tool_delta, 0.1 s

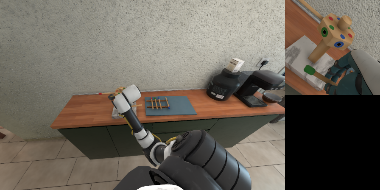R -91 481 452, -4 100 1, -18 -1 98, 5, tips 15 35 124, 23 55 126, 7 56 125, -10 42 56, -22 42 51. Base. Head -44 40. Camera 659, 0 65 76, 100 0 0

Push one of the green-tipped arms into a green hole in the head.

R543479490500505471495t502516495i498491497m499493497r500500500l501500501 B500500500
